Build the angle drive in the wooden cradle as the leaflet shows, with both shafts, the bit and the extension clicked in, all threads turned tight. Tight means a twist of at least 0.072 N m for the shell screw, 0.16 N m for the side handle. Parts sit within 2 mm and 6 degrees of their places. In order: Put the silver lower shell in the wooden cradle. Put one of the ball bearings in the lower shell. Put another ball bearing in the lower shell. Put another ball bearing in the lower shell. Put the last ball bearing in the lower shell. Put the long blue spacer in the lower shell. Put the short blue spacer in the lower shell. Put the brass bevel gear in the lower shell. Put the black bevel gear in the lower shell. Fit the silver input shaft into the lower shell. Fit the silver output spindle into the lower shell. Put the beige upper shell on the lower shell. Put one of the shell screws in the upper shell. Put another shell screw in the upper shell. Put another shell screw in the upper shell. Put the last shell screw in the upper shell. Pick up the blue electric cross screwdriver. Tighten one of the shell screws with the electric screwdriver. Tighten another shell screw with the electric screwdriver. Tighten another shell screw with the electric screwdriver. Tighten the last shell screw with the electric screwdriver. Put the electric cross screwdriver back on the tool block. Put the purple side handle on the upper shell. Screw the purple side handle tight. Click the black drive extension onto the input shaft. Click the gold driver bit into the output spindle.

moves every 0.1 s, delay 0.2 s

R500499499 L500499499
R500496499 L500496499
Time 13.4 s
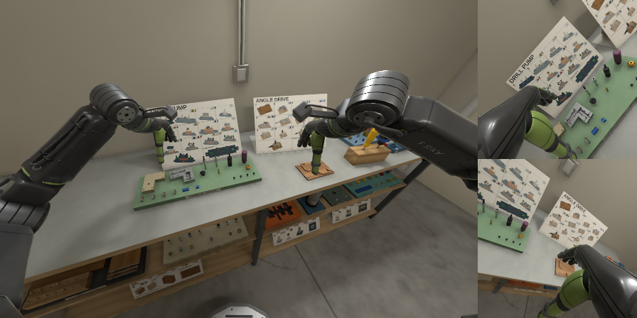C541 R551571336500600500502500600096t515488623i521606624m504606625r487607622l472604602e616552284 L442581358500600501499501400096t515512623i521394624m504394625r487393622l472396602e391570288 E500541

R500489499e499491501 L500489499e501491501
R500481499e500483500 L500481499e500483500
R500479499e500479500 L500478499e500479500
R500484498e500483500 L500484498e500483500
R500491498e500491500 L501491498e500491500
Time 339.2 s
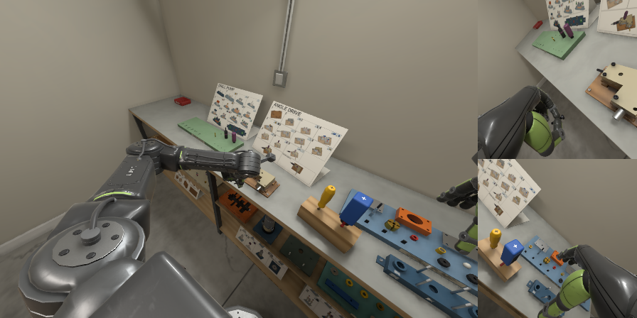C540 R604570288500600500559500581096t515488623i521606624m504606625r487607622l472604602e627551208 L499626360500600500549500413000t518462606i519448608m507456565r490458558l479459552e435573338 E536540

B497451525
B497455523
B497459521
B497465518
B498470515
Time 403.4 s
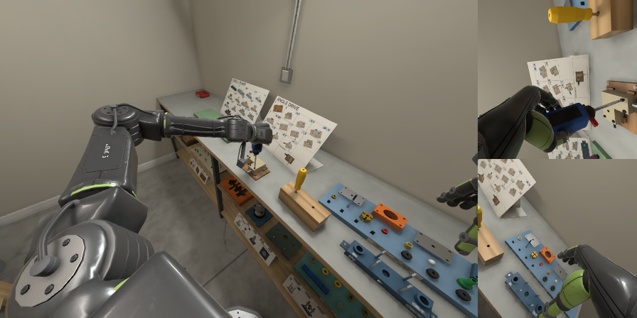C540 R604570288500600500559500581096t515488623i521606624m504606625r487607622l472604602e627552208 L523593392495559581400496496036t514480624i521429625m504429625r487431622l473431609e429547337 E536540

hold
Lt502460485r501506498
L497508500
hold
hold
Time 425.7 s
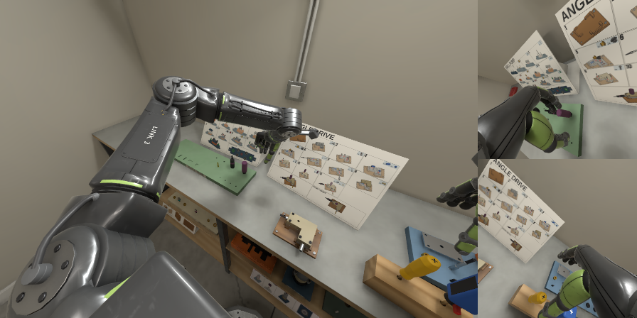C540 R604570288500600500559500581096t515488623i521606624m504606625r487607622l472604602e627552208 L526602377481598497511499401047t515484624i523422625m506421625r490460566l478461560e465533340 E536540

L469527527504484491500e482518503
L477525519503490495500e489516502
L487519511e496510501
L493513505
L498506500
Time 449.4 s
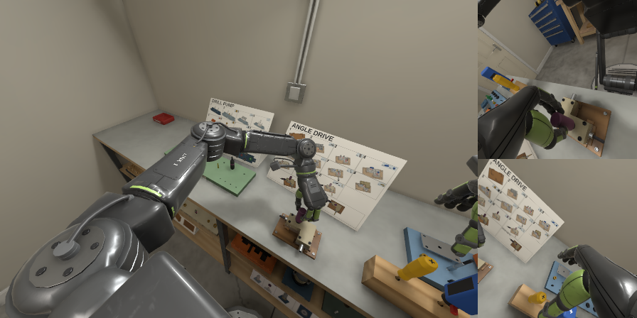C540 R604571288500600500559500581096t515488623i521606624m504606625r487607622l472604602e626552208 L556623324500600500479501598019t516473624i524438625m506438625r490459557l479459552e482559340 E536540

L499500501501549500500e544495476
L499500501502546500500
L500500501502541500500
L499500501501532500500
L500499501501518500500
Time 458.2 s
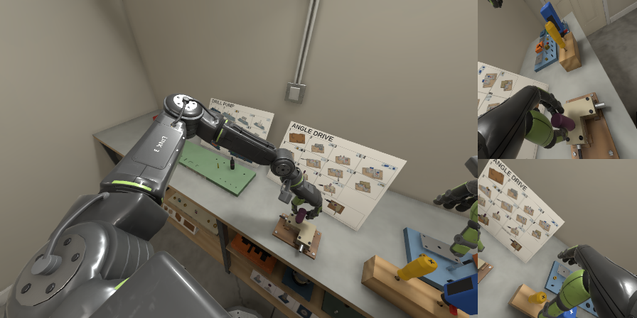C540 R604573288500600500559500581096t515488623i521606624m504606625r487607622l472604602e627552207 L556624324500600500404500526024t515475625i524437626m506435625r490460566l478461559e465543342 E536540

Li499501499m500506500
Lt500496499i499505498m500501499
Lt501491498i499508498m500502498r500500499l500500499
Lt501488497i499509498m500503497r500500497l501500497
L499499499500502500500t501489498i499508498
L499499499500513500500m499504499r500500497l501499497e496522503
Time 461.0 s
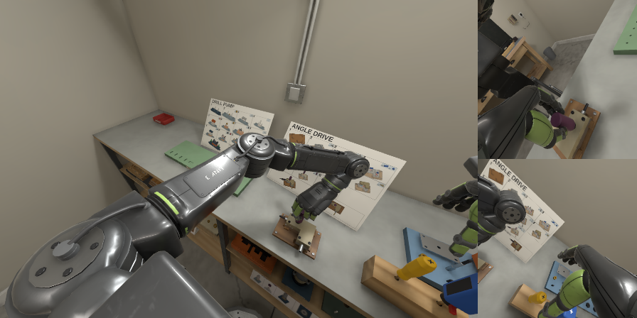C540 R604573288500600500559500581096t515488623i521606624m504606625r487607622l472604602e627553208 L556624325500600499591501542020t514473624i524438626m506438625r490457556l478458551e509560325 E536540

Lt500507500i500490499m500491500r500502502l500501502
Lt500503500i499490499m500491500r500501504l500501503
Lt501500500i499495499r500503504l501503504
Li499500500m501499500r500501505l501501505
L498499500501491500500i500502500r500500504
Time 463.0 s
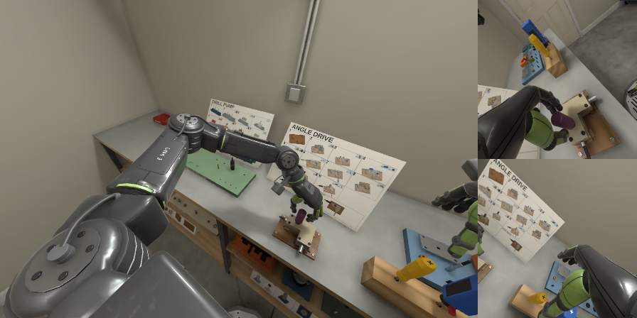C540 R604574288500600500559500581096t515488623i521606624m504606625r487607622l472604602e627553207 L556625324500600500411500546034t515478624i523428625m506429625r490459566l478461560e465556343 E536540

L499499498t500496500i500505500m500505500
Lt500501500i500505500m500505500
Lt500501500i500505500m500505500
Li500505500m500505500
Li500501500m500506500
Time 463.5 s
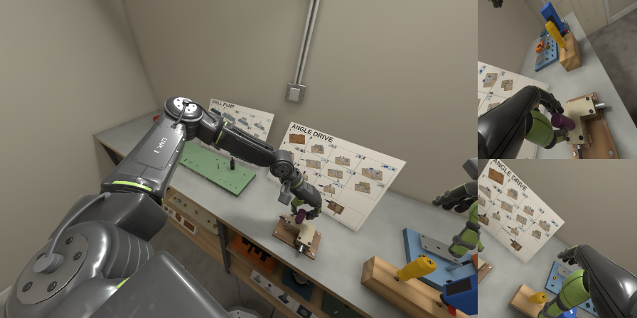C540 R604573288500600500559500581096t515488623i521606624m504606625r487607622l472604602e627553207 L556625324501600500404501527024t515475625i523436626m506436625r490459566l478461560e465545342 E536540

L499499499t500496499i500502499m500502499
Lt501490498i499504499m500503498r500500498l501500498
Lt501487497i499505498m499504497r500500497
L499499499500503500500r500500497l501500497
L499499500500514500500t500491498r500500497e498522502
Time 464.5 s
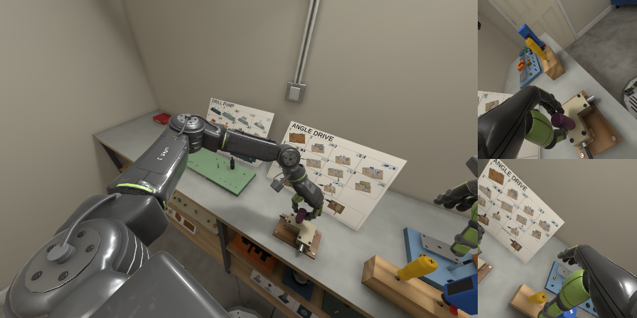C540 R604572288500600500559500581096t515488623i521606624m504606625r487607622l472604602e627552208 L556623324500600501429499570020t516473624i524438626m506438625r490460560l479461555e468559343 E536540

L498500501499552500500l500499498e549507487
L498500501500552500500
L498500501501552500500r499499499l500499499e551498480
L498501501501552500500e550495478
L499501502501552500500
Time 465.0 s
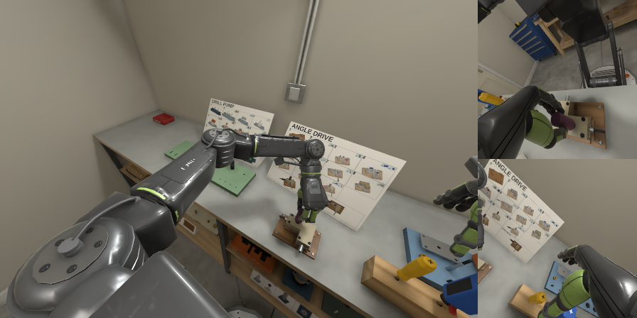C540 R604573288500600500559500581096t515488623i521606624m504606625r487607622l472604602e626552207 L556625324501600500516500599019t516472624i524438626m506438625r490458557l478459552e491564336 E536540

L499500502501551500500e539494476
L499500502501547501500
L499501502502540501500
L499501501502527500500
hold
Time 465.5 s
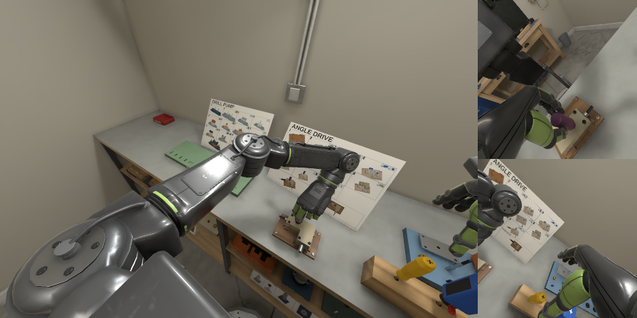C540 R604573288500600500559500581096t515488623i521606624m504606625r487607622l472604602e626552208 L556625325500600499586501551019t515472624i524438626m506438625r490458556l478459551e508561326 E536540

L499501501501503500500
hold
hold
Lt499490498m500507498r500499499
Lt500496499i499503499m500503499r500499500
Lt500501500i500499500m500499500r500501500
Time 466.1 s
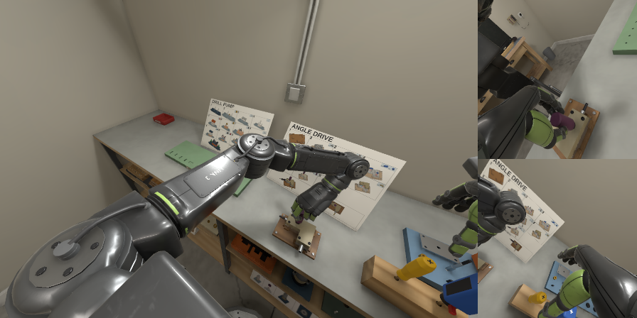C540 R604573288500600500559500581096t515488623i521606624m504606625r487607622l472604602e627552208 L556625325500600499591501541020t515473624i524438626m506438625r490457556l478459551e509561325 E536540

Lt500503500i500497500m500497500r500501500
Lt500504500i500496500m500496500
Lt500506500i500492500m500492500r500500503l500501502
Lt500502501m500492500r500501504l500501503
Li500496500m500495500r500499505
L498498500t500499500m501499500r500501505l501502503
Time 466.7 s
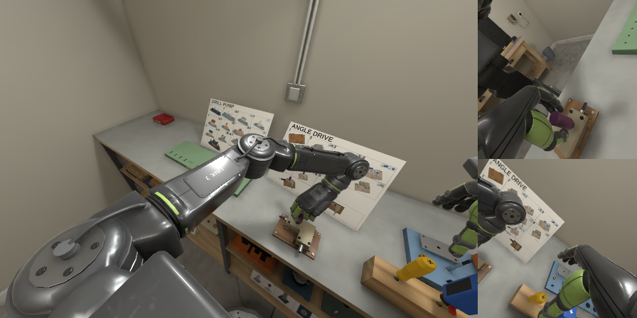C540 R604573288500600500559500581096t515488623i521606624m504606625r487607622l472604602e626552207 L556625325500600500591500541033t515478624i524430626m506430625r490459558l478459553e509561325 E536540

L498498500500489500500i499501500r500501505l501502503
L498499500500475500500m500501500l501501503
L498499500501462500500r500500502e486503510
L498498500501453500500l500500502
L498498500500449500500r500500501
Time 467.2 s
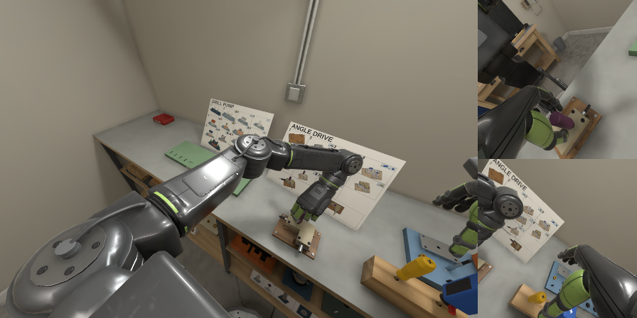C540 R604573288500600500559500581096t515488623i521606624m504606625r487607622l472604602e626552207 L556625325500600500578500562034t515477624i523429626m506428625r490460565l479461558e507562326 E536540

L498498499500449499500e461503522
L498499499500448499500
L498498499500448499500e453499520
L499499499499448499500
L499498499500449499500e453493512
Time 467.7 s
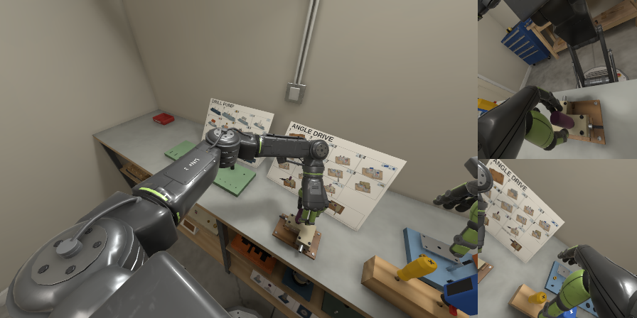C540 R604573288500600500559500581096t515488623i521606624m504606625r487607622l472604602e626552207 L556625325500600501496499600034t515477624i523429626m506428625r490460566l478462559e489563337 E536540

L499498499500449500500
L500498498500450499500e468477506
L499500498500456499500
L499498498501463499500e490467500
L500498498500471499500t500495500i500506500m500505500e500468498
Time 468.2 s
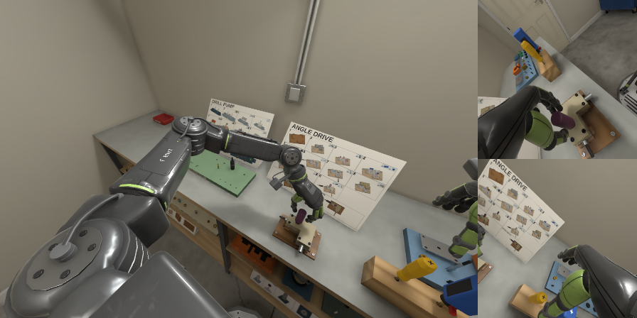C540 R604573288500600500559500581096t515488623i521606624m504606625r487607622l472604602e627552207 L556625324499600500418499557034t515477624i523429626m506428625r490460566l478462559e467557343 E536540

L500498498500485499500
Li500506500m500505500
Lt500501500i500506500m500505500
Li500506500m500505500
Li500502500m500505500
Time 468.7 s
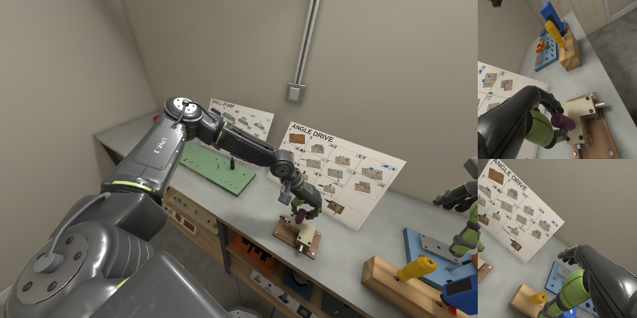C540 R604573288500600500559500581096t515488623i521606624m504606625r487607622l472604602e627552207 L556625324500600501404500527024t515475625i523436626m506435626r490460566l478462559e465545342 E536540

Li500501499m500505500
Lm500503500
Lt501494499i500506499m500502499r500500499l501499500
Lt501489498i499508499m500504498r500500497l501499498
Lt501485497i499509498m500506497
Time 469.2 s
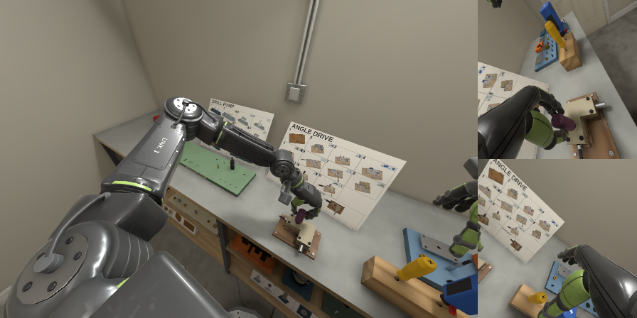C540 R604573288500600500559500581096t515488623i521606624m504606625r487607622l472604602e627552207 L556625324500600501404500527022t515476624i524438626m506439626r490460566l479461559e465545342 E536540

Lt501489498i499507498m500505498r500500497l501500497
L498500500500503500500t501491498m500504498r500500497
L498500500500515500500r500500497l500500498
L498500500500527501500r500500497l500500498
L498500500499536500500t500489497i498508497m500505497r500500497l500500498
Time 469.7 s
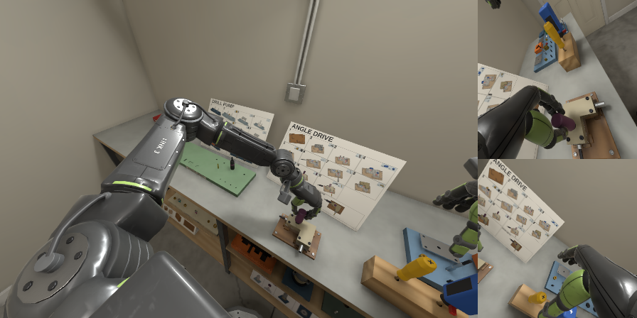C540 R604573288500600500559500581096t515488623i521606624m504606625r487607622l472604602e627552207 L556625324500600501406500535020t516474624i524439626m506439625r490460561l479461555e464548343 E536540

L498500500499541500500t500488497i498509497m500506497l500499498
L497500501500545500500r500499498l500499498
L498500501500549500500r500499498e540514492
L498500501500551500500l500499499
L498500502500552500500i498510497r500499499l500499499
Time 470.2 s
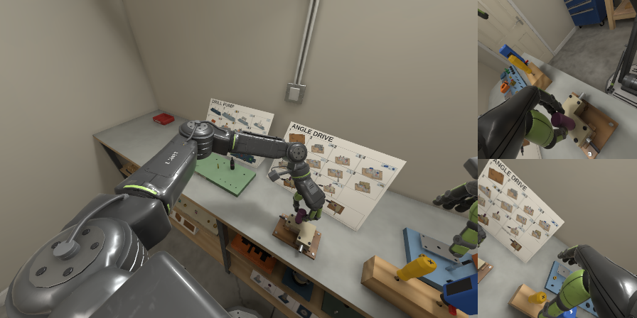C540 R604573288500600500559500581096t515488623i521606624m504606625r487607622l472604602e627552207 L556625324500600501448500586020t515473624i524438626m506439625r490459558l479460552e471560342 E536540

L498500502500552500500e551502480
L498501502500552500500
L498501502501553500500r499499499
L499501502501552500500e539495475
L499501502501548500500
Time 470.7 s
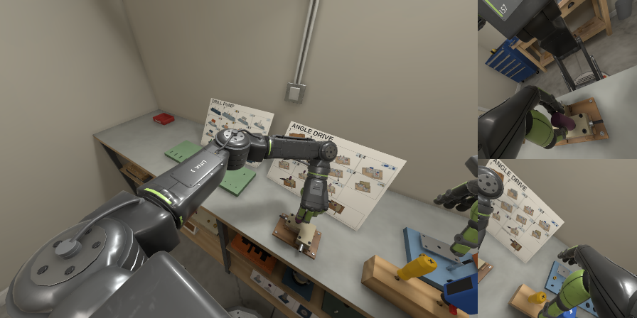C540 R604573288500600500559500581096t515488623i521606624m504606625r487607622l472604602e626552208 L556624325501600499540500592019t515473624i524438626m507438625r490458557l478459551e495562334 E536540

L499501502501542500500
L499501502501530500500
L500501502501515500500
hold
hold
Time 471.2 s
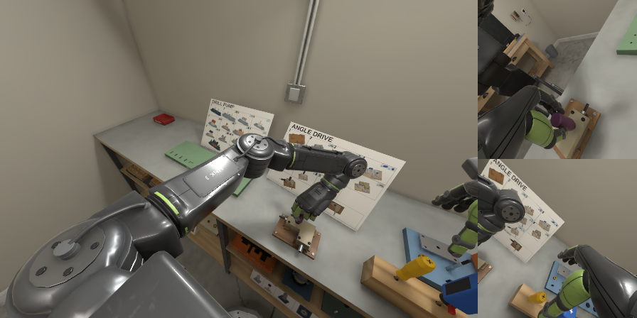C540 R604573288500600500559500581096t515488623i521606624m504606625r487607622l472604602e627553208 L556625325500600499590501543019t515473624i524438626m507438625r490458556l478459551e508561326 E536540

Lt501492498i499508497m500505498r500499500
Lt500497499i500503499m500502499
Lt500501500i500499500m500499500r500501500
Lt500503500i499497500m500497500r500501500
L499500501t500505500i499495500m500496500
Lt500506500i500490499m500492500r500501502l500500503
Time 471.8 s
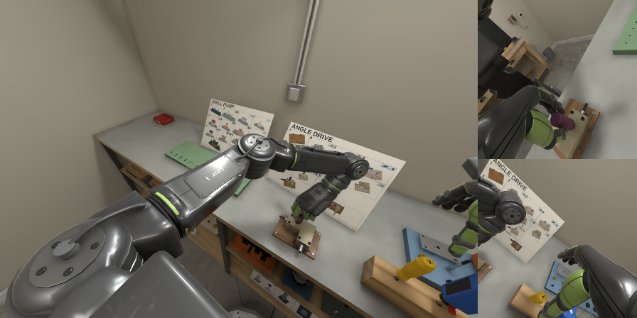C540 R604573288500600500559500581096t515488623i521606624m504606625r487607622l472604602e627553208 L556625325500600499591501541021t514473624i525437626m507437625r490458556l478459551e509561325 E536540

Lt500502500i500491499m500492499r500501506l500501503
Li500496500m500496500l501502506
L498499499501497500500i499501500
L498499499501485500500m500501500r500500502l500500503
L498499500500471499500r500500502l500500502e493502507
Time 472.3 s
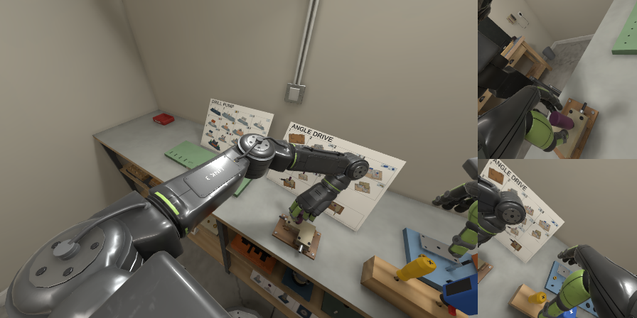C540 R604573288500600500559500581096t515488623i521606624m504606625r487607622l472604602e626552207 L556626325500600500591500542036t514478624i524427626m507427625r490459562l479460556e509561325 E536540

L498499501500459499500r500500502
L498498501500452500500r500500502
L498499499500449500500r500500502l501500501e467505521
L498498499500448500500
L498498498500448500500
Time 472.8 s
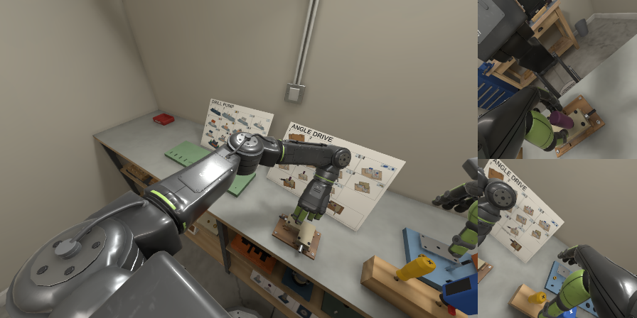C540 R604573288500600500559500581096t515488623i521606624m504606625r487607622l472604602e626553207 L556626325500600501555499584035t514478624i523428625m507428625r490459565l478461559e501563330 E536540

L499497499500448499500e451498518
L499499499500449499500
L499499499500449499500e454491511
L499500498500451499500
L499498498500453499500e469478506
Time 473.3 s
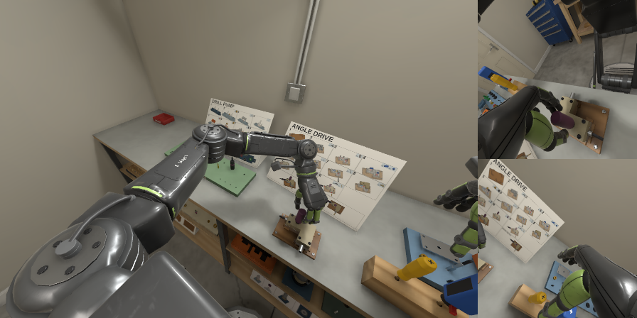C540 R604573288500600500559500581096t515488623i521606624m504606625r487607622l472604602e627552207 L556625325499600501455499589035t514478624i523428625m507428625r490459566l479461560e473561342 E536540

L499499498500459499500
L500498498500465499500e495466499
L500497498500473499500t501496500i500505500m500504500
L499499499500486500500
Li500505500m500504500
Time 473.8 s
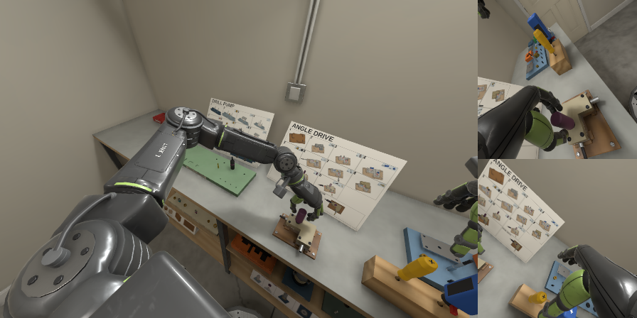C540 R604573288500600500559500581096t515488623i521606624m504606625r487607622l472604602e627552207 L556624324500600501408500538035t514478624i523428625m507428625r490459566l479461560e465549343 E536540

Lt500497500i500505500m500504500
L499499499t500502500i500505500m500504500
Li500505500m500504500
Li500500499m500504500
Li500499499m500504500
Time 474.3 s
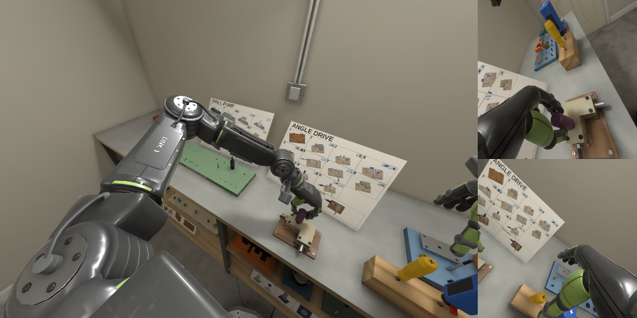C540 R604573288500600500559500581096t515488623i521606624m504606625r487607622l472604602e627552207 L556624324500600500404500527024t515475624i523436626m507435625r490459566l479461560e465544342 E536540

Li500499500m500502500
Lt500495500i500503500m500501499r500500499
Lt501490498i500506499m499503498r500500497l500500498
Lt501489498i499506499m499504498
L499499500500504500500t501493499i499504499r500500497l501500497
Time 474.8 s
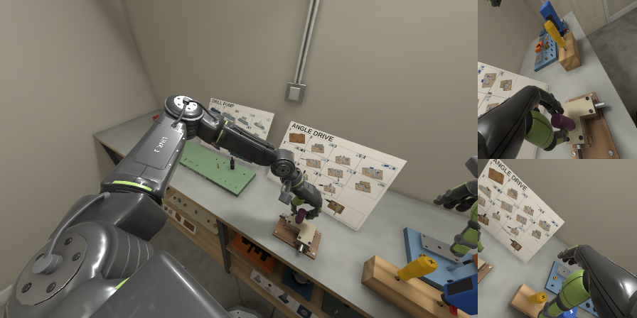C540 R604573288500600500559500581096t515488623i521606624m504606625r487607622l472604602e627552207 L556624324500600500404500527023t515476624i523437625m507438625r490459566l479461560e465544342 E536540

L498499500500516500500t500493499i499506499m500505499r500500497e495526503
L498499500500528500500l501500498e499533503
Re500501501 L498500500499536499500t499492498r500500497l500500498
L498500500499541499500t499491498i499507498m500506498l500500498e520524498
L498500500500545500500t499490497i499508497m500506497r500499497l500500498
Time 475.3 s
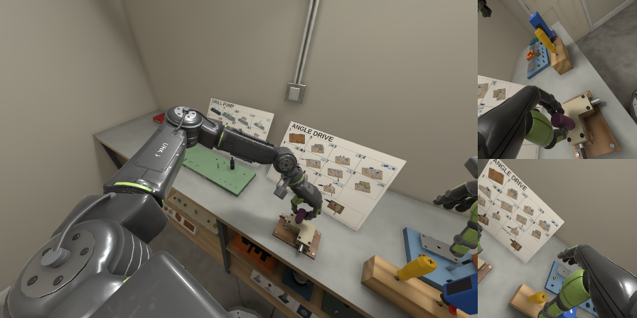C540 R604573288500600500559500581096t515488623i521606624m504606625r487607622l472604602e627553207 L556625324500600501412499547020t516473624i524438626m506438625r490460561l479461556e465553343 E536540

L498500501501549500500r500499497l500499498e543513492
L498500501500552500500l500499498
L498500502500553500500t500490498r500499498e550505483
L498500502500552500500
L498500502501551500500r500499499l500499499
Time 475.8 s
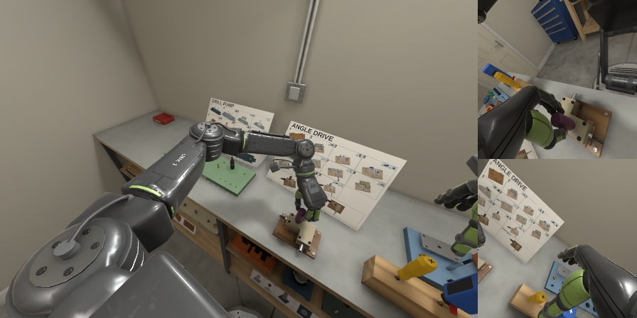C540 R604572288500600500559500581096t515488623i521606624m504606625r487607622l472604602e626552208 L556624324501600500476500597020t515473624i524438625m506438625r490459557l479460552e481561340 E536540

L499500502501551500500e545496475
L499500502502552500500
L499500501502548500500
L499501501502542500500
L499500502501529500500
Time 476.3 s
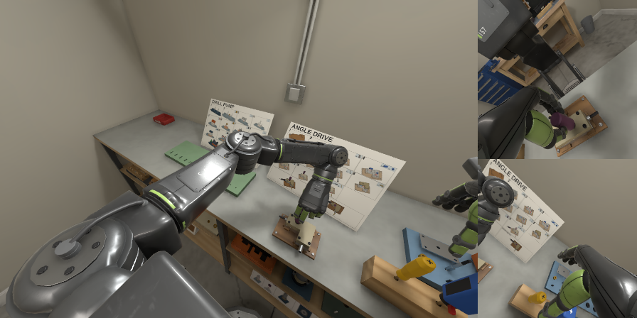C540 R604573288500600500559500581096t515488623i521606624m504606625r487607622l472604602e626553208 L556626325501600499565500576020t515472624i524438625m506438625r490458556l478459551e503562329 E536540

hold
hold
L500500501502500500500t501491498r499499500
Lt501496499i499504499m500503499
Lt500501500i500499500m500499500r500501500
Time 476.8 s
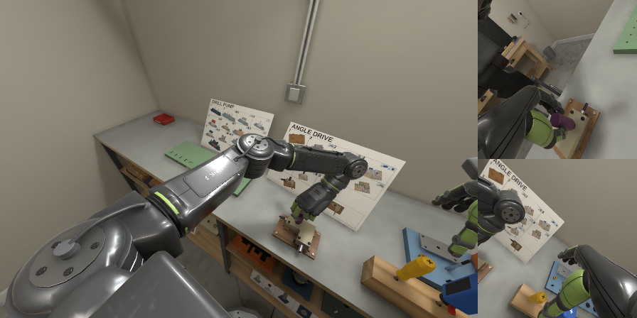C540 R604573288500600500559500581096t515488623i521606624m504606625r487607622l472604602e626553208 L556626325500600499591500542020t515473624i524438625m506438625r490458556l478459551e508561326 E536540

Lt500502500i500498500m500498500r501501500
Lt500504500i500496500m500496500
Lt500506500i500492500m500493500r500501502l500501501
Lt500503501i500492500m500492500r500501503l500501503
Lt500501500i500496500m500495500r500501507l501503504
